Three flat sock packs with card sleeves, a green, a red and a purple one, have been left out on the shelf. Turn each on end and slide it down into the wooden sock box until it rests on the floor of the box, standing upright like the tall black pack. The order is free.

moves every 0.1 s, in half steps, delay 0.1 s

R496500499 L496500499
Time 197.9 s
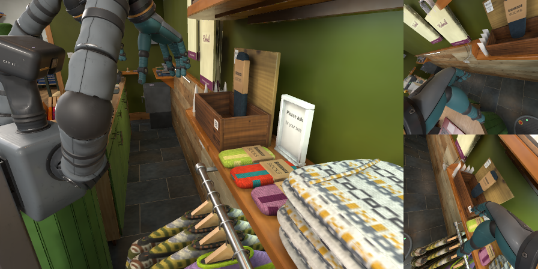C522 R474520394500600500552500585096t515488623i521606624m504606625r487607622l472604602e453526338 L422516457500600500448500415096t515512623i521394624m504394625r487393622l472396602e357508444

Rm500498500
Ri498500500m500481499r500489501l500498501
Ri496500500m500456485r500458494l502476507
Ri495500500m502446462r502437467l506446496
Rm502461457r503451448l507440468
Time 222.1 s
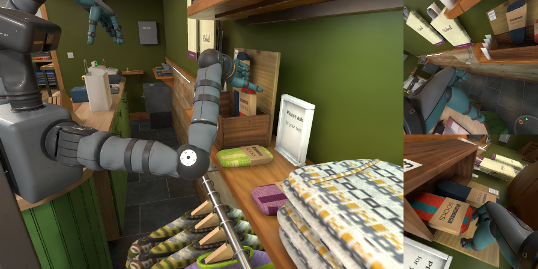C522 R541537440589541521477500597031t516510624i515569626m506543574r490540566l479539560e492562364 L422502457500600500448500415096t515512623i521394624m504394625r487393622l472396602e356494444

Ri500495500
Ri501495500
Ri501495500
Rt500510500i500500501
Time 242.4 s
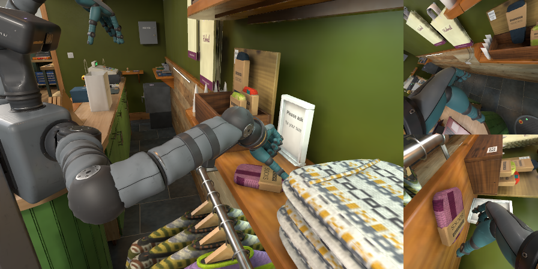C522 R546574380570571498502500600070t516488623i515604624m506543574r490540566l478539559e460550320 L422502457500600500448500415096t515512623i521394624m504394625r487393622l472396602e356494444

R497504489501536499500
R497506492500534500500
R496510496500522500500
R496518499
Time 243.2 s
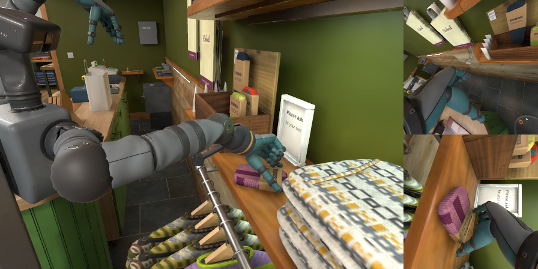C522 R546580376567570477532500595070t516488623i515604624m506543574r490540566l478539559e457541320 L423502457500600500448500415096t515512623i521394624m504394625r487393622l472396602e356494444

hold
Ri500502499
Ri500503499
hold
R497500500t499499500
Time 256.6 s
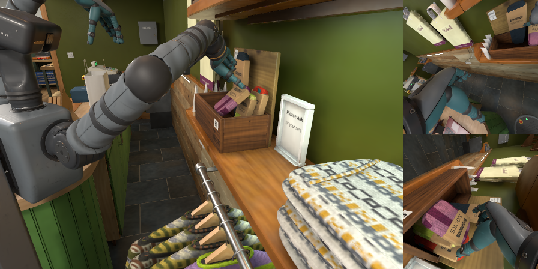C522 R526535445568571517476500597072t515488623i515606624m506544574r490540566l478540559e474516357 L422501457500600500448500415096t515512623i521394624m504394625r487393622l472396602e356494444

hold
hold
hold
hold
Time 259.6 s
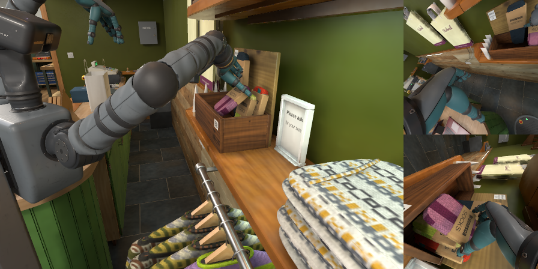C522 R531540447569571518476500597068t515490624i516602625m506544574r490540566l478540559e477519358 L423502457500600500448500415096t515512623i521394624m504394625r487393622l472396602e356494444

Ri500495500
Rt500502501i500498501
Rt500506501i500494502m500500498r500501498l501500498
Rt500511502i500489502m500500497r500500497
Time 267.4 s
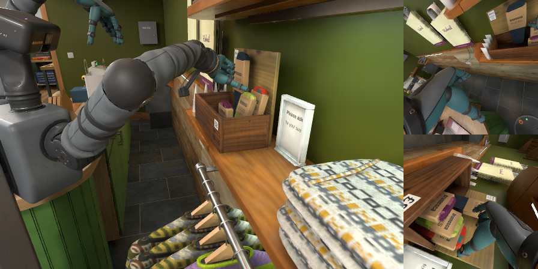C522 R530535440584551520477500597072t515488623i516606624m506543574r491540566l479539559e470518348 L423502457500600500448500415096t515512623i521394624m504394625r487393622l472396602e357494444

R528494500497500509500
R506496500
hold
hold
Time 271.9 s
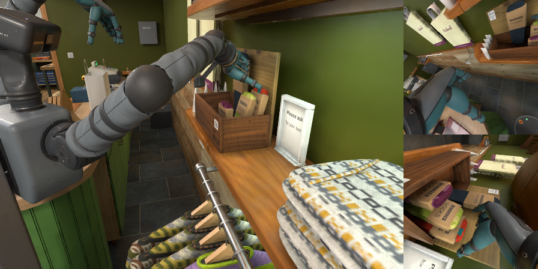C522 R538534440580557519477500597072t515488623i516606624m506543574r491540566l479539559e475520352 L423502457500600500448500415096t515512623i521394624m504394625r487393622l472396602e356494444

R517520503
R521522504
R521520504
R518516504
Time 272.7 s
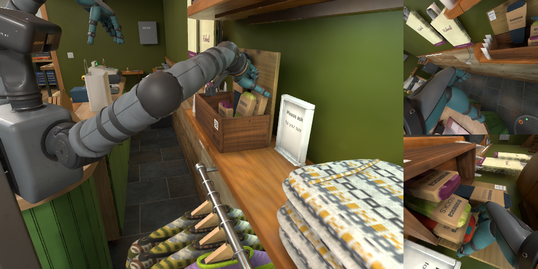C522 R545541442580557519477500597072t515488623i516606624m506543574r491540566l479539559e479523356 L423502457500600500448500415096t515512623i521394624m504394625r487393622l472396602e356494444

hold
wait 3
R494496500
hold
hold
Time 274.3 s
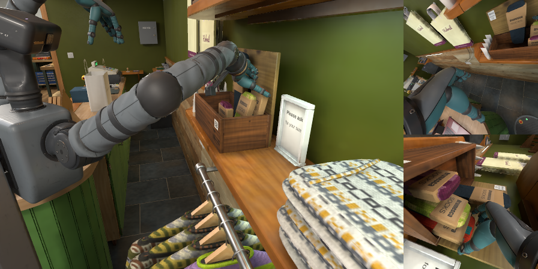C522 R545541442580557519477500597061t515494624i515598626m506543574r491540566l479539559e478523356 L423502457500600500448500415096t515512623i521394624m504394625r487393622l472396602e356494444

Rt500502501i500499501
Rt500505502i500494502m500500498r499500499l500500499
Rt500510502i500489502m500500497r500500497l500500497
Rt500511502i500488502m500500497r500500497l501500497
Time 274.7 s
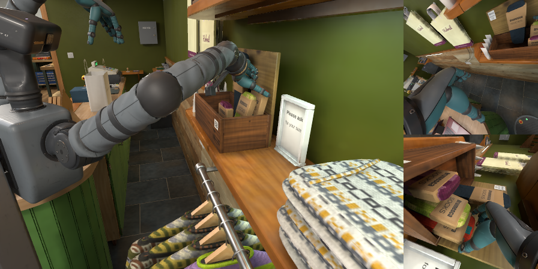C522 R545541442580557519477500597059t515496625i515597626m506543573r490540565l479539559e478523356 L422502457500600500448500415096t515512623i521394624m504394625r487393622l472396602e356494444

Rt500511501m500500497r500500497
Ri501491501m500500497r500500497l501501498
Rm500500497r500500497l500500498
Ri501493501m500500497r500500497l500500498
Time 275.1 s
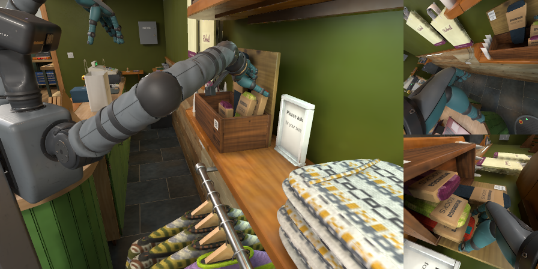C522 R545541442580557519477500597055t515499625i515594627m506543569r490540561l479540555e478523356 L422502457500600500448500415096t515512623i521394624m504394625r487393622l472396602e356494444

R489500497500500497500t500506501i500494501m500500497r500500497l500500498
R477500495501500496500t500505501i500495501m500500497l500501498
R472500492501500493500m500500497r500501498l500501498
R472500492503500491500m500501498
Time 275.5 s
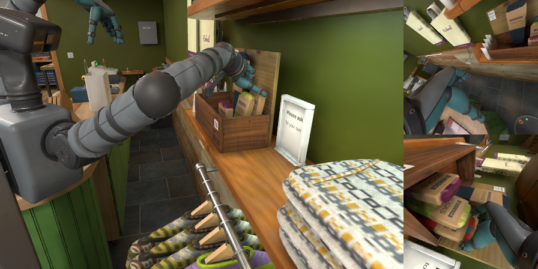C522 R543541442581555520477499597054t514500625i515593627m506544565r490540558l479540553e478523354 L423502457500600500448500415096t515512623i521394624m504394625r487393622l472396602e356494444

R473502493501500493500t501504500i501496500r499501499l500501499e484490485
R474504495501500493500r499502499e484488487
R482502496
R489502497t501504500i500496500
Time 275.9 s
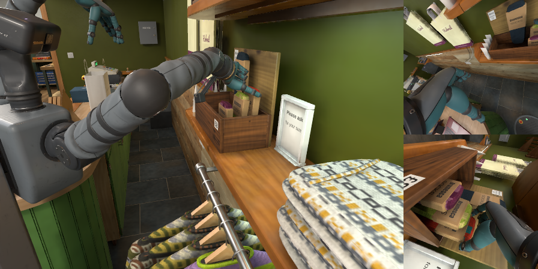C522 R538541440584550520477499597053t514500625i515593626m506544563r490542557l478541551e474521350 L422501457500600500448500415096t515512623i521394624m504394625r487393622l472396602e357494444

Rt501505500i500496500
R497500500i501495500
Rt502506501i501494501
Rm500500501
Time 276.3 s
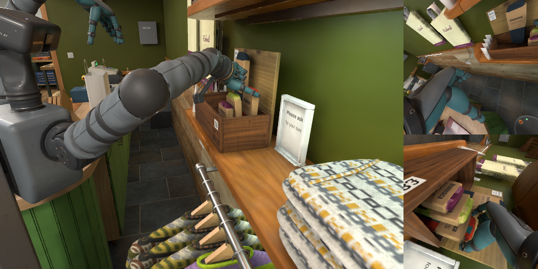C522 R537541440584550520477499597052t514501625i515592626m506544563r490542557l478541551e474521349 L423502457500600500448500415096t515512623i521394624m504394625r487393622l472396602e357494444

Rt502507500i500494500
Rl500500501
hold
hold
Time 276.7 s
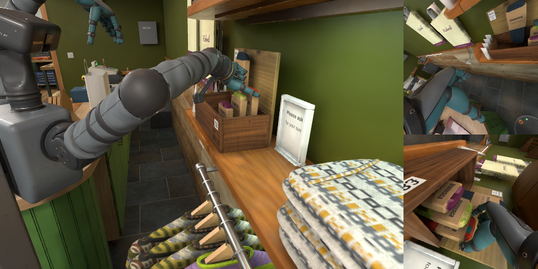C522 R537541440584550520477499597051t514502624i514591625m506544564r490542557l478541552e474521349 L422502457500600500448500415096t515512623i521394624m504394625r487393622l472396602e357494444

hold
hold
hold
Rt502508501i501492501
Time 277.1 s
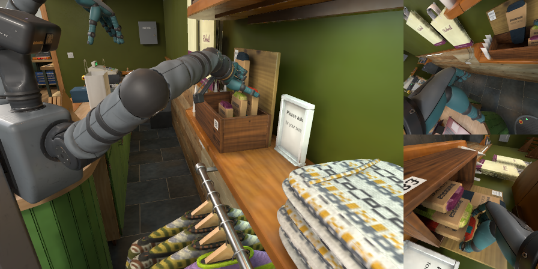C522 R537541440584550520477500597051t515502624i514591625m506544564r490542557l478541552e474521349 L422502457500600500448500415096t515512623i521394624m504394625r487393622l472396602e357494444

hold
hold
hold
hold
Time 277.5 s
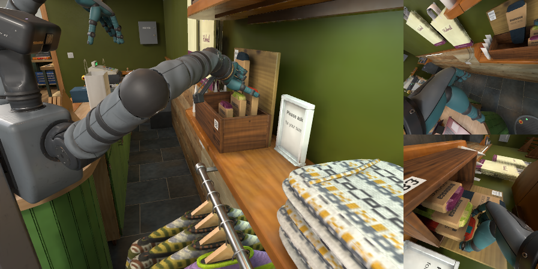C522 R537541440584550520477499597050t515502625i515590626m506544564r490542557l478541552e474521349 L422502457500600500448500415096t515512623i521394624m504394625r487393622l472396602e357494444

Rt501505500i500495500
Rt500501500i500499500
Rt500499500i500501500
Rt500498500i500502500
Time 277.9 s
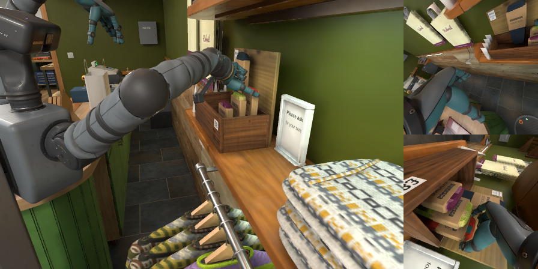C522 R537541440584550520477500597051t514502624i514591626m506544564r490542557l478541552e474521349 L422502457500600500448500415096t515512623i521394624m504394625r487393622l472396602e357494444

Rt500498500i500502500
Rt500498500i500502500
Rt501494500i501506500m500500502r500499502l500500501
Rt501489499i501511499m500499505
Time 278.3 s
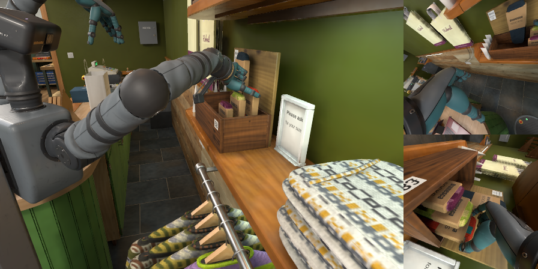C522 R537541440584550520477500597055t514499624i514594626m506544564r490542557l478541552e474521349 L423502457500600500448500415096t515512623i521394624m504394625r487393622l472396602e357494444

Ri501510498m500500506r500499506l501498503
Rm500500506r500499505l501499503
Rm500500505r500500503
Rt500499500r500500502l500500502
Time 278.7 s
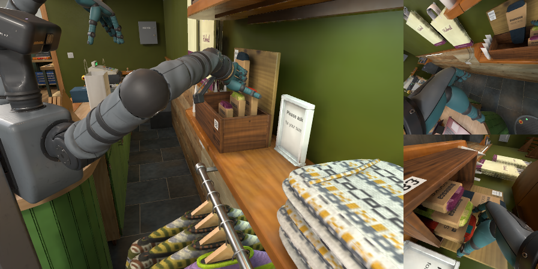C522 R537541440584550520477499597071t515489623i515605624m506544572r490541563l478540555e474521349 L423502457500600500448500415096t515512623i521394624m504394625r487393622l472396602e356494444

Rr500500502
Rr500500502l500500502
Rr500500502
Rl500500502
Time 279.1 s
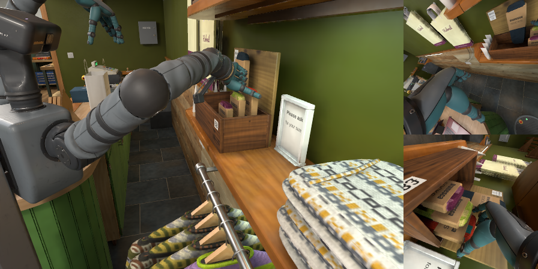C522 R537541440584550520477499597072t515488623i515605624m506544574r490541565l478540558e474521349 L422502457500600500448500415096t515512623i521394624m504394625r487393622l472396602e356494444

hold
Rl501499501
hold
hold
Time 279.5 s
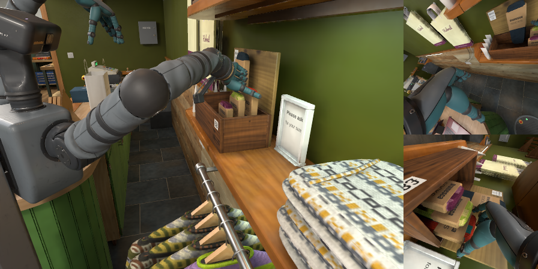C522 R537541440584550520477499597072t515488623i515605624m506544574r490541566l478539559e474521349 L423502457500600500448500415096t515512623i521394624m504394625r487393622l472396602e356494444

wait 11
R473476493
R446456486
R428454479
R419462471
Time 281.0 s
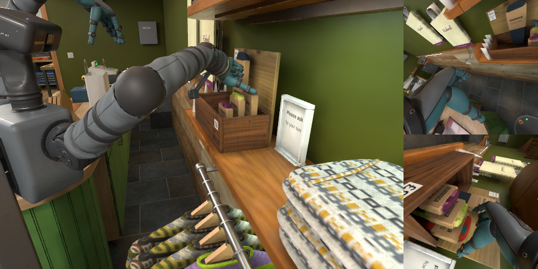C522 R532536439584550520477499597072t515488623i515605624m506544574r490541566l479539559e471519347 L423502457500600500448500415096t515512623i521394624m504394625r487393622l472396602e356494444

R413470465e456490459
R409476461e450494457
R408478460e450500457
R413482463e464510462
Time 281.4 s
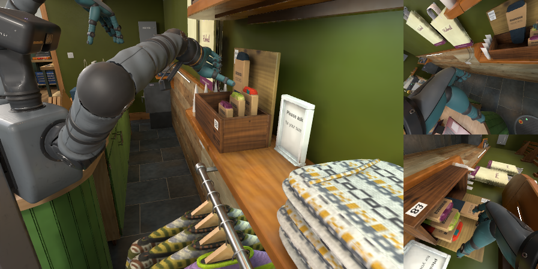C522 R514529432584550521477499597072t515488623i515605624m506544574r490541566l479539559e461517337 L422501457500600500448500415096t515512623i521394624m504394625r487393622l472396602e357494444

R445488476e486512477
R480496492
hold
hold
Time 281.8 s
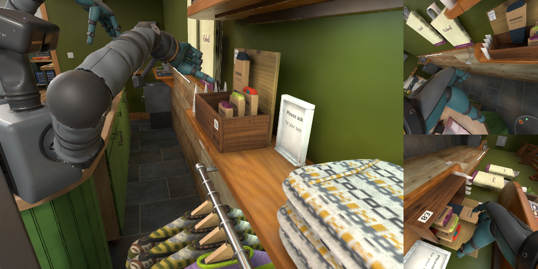C522 R502527426584550520477499597072t515488623i515605624m506544574r490541566l479539559e456519332 L422501457500600500448500415096t515512623i521394624m504394625r487393622l472396602e357494444

hold
hold
R491496497
R493496499
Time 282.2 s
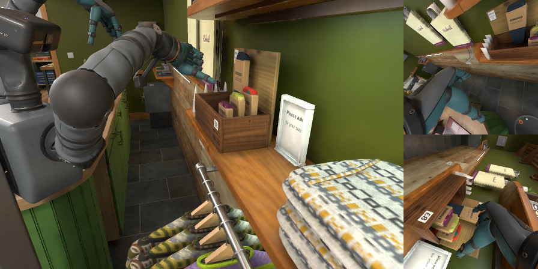C522 R503527427584550520477499597072t515488623i515605624m506544574r490541566l479539559e456519332 L423502457500600500448500415096t515512623i521394624m504394625r487393622l472396602e357494444

hold
hold
hold
hold
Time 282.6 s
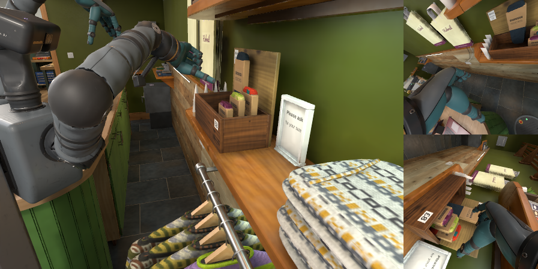C522 R502527426584550520477499597072t515488623i515605624m506544574r490541566l479539559e456519332 L422502457500600500448500415096t515512623i521394624m504394625r487393622l472396602e357494444

hold
hold
hold
hold
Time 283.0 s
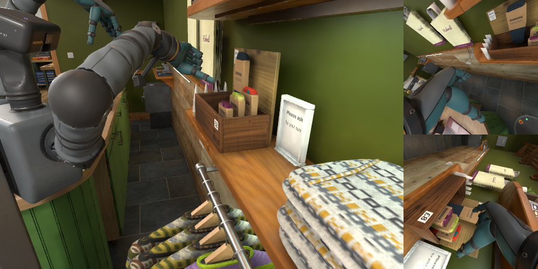C522 R502527426584550520477499597072t515488623i515605624m506544574r490541566l479539559e456519332 L422502457500600500448500415096t515512623i521394624m504394625r487393622l472396602e357494444

hold
hold
hold
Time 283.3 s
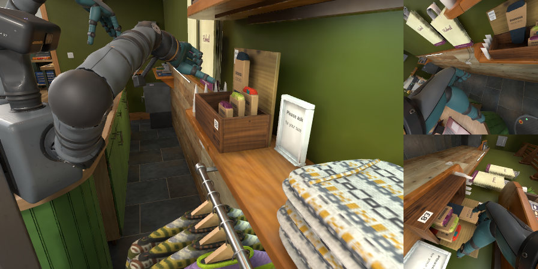C522 R502527426584550520477499597072t515488623i515605624m506544574r490541566l479539559e456519332 L422502457500600500448500415096t515512623i521394624m504394625r487393622l472396602e357494444

hold
hold
hold
hold
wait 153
done
